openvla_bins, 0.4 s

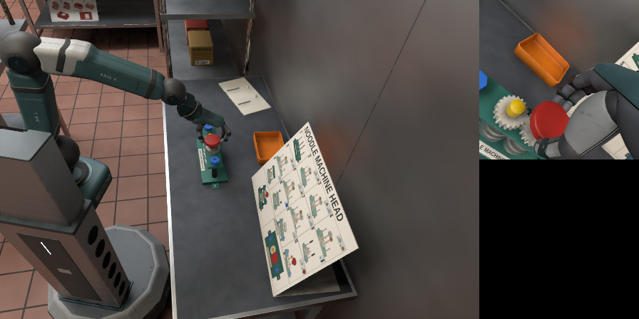R -93 -69 1070, -7 68 73, 99 -7 15, 49, tips 15 15 124, 24 79 125, 6 78 125. Base. Camera 883, 7 -68 -73

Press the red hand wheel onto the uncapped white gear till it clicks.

128 131 131 128 128 128 90 128 128 128 128 128 128 128 128 128 128 128 128
